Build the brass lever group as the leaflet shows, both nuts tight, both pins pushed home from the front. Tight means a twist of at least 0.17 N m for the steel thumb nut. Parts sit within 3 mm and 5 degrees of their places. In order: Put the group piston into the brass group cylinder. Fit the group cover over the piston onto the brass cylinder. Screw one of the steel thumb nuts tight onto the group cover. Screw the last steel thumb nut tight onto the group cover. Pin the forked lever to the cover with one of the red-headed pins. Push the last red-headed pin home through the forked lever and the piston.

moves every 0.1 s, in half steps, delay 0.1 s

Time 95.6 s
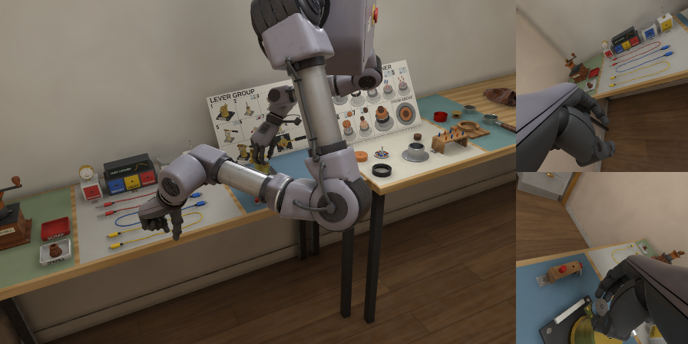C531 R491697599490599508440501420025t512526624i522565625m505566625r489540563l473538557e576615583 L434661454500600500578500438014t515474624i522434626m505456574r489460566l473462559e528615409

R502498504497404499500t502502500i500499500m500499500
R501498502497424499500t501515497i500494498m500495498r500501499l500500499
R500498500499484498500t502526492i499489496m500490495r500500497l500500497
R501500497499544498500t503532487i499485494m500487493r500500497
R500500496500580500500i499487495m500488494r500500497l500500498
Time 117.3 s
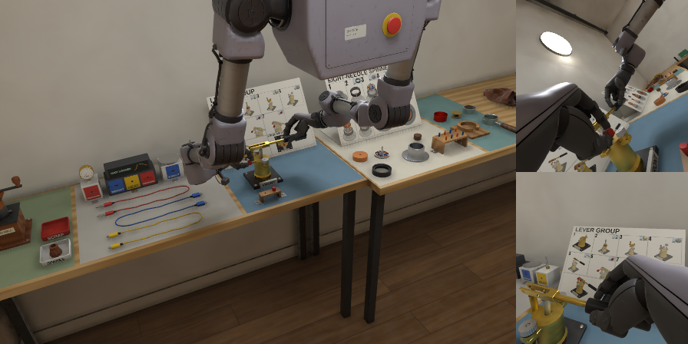C531 R515685620435576496462473589016t515529624i522560625m505561625r488542556l472540551e581626529 L476688583547568556453573451000t515464624i521444625m505455563r488457556l472459551e468624490

R497500508495500498500
R497504508488500495500
R497506508479500491500
R497508506474500489500
R498506505474500489500
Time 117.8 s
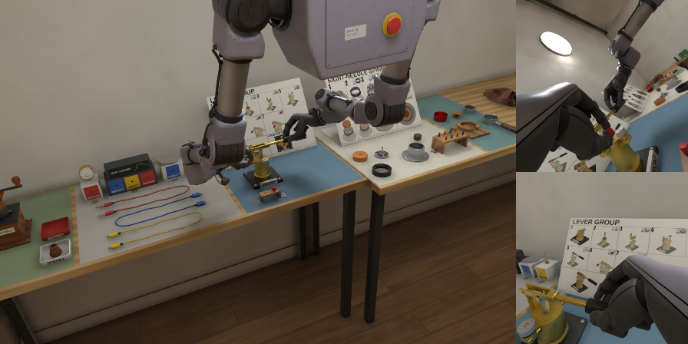C531 R514686621439578487461485591016t515529624i522560625m505561625r488542556l472540551e579626533 L476688583547568556453573451000t515464624i521444625m505455563r488457556l472459551e468624490

R500506500480500492500
R501502497488500495500
R502502495
hold
hold
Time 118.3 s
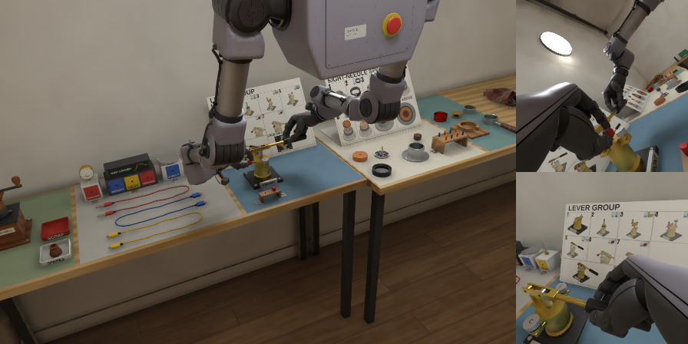C531 R514687621443579477461499592016t515529624i522560625m505561625r488542556l472540551e576625537 L476688583547568556453573451000t515464624i521444625m505455563r488457556l472459551e468624490

hold
hold
hold
hold
hold
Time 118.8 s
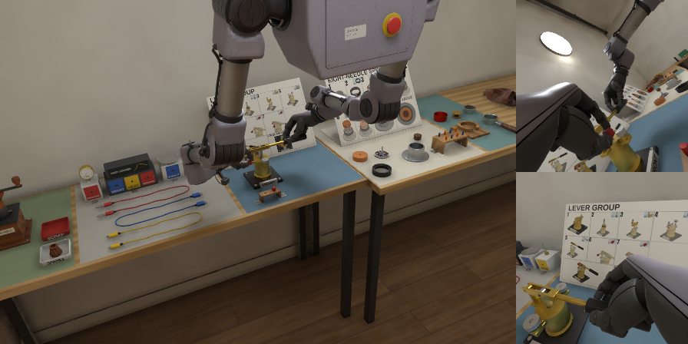C531 R514687621443579477461499592016t515529624i522560625m505561625r488542556l472540551e576625536 L476688583547568556453573451000t515464624i521444625m505455563r488457556l472459551e468624490

hold
L508498507497500511500
L516496514490502523500
L528496519484502538500
L532494526480500549500
